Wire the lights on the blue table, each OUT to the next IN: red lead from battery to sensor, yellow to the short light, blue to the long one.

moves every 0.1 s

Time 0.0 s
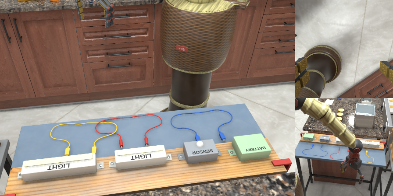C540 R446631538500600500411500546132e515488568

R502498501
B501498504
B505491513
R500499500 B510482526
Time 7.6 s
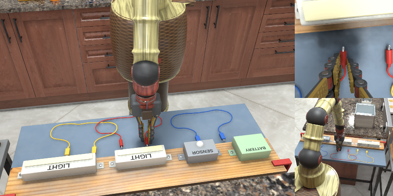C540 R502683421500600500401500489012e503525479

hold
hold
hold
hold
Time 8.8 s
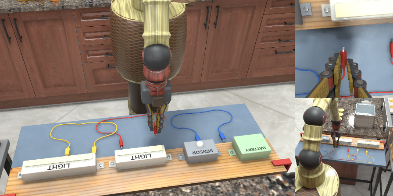C540 R512671424499600499401499487010e509515486

R552491511
R552491510501499499500
R551494511501498499500
R551497511
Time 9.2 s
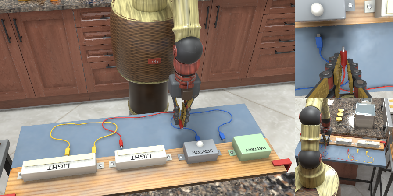C540 R534668429499600500401499485010e522513489

R551500511500499499500
R551504511500499499500
R551506510500499499500
R551506509500499499500
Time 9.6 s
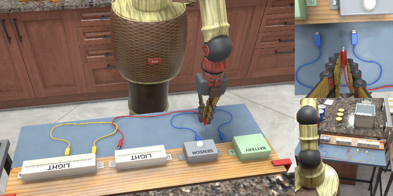C540 R556670433499600500401499484010e534515491

R550507509500498499500
R548510507
R541511500
R532509492
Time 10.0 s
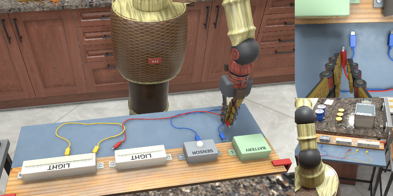C540 R576675435499600500402499482010e546521491

R519505487
R508500486
R500498492
hold
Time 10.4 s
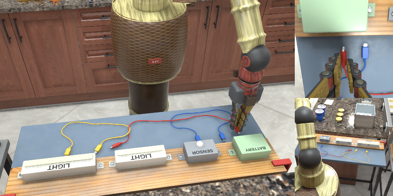C540 R581676430499600501402500482010e549525489

hold
R500498501
R500499500
R500499495
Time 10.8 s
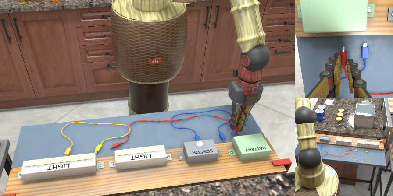C540 R582676430500600500402500482010e549525489

R499499491
R499498489
R499498489
R500497491
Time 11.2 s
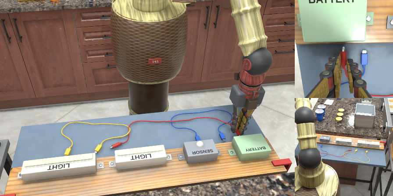C540 R582676426500600500402500482010e549527487

R500498494
R500498496
R499498496
R499497495
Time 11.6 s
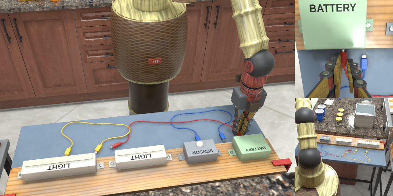C540 R582676423499600500402499482010e549528486

R500497495
R501498493
R501497492
R501497491
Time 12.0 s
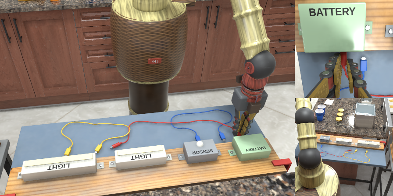C540 R582676422499600501402499482010e549530485

R501497490
hold
R501497492
hold
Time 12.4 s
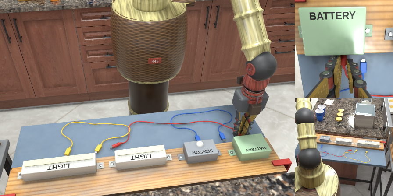C540 R582676421499600502402499482010e549531484

R501497494498500499500
hold
hold
R500497499
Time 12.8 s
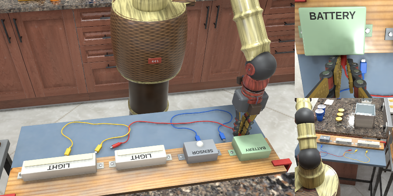C540 R582676421499600502402500482010e549531484

R500497502
R499497503
hold
hold
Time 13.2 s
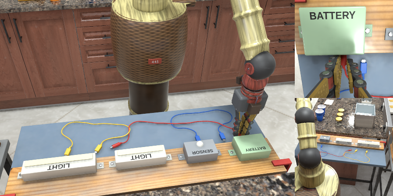C540 R582676421500600500402500482010e548529485

R499497501499500500513
R500497500499500500518
R500497499
hold
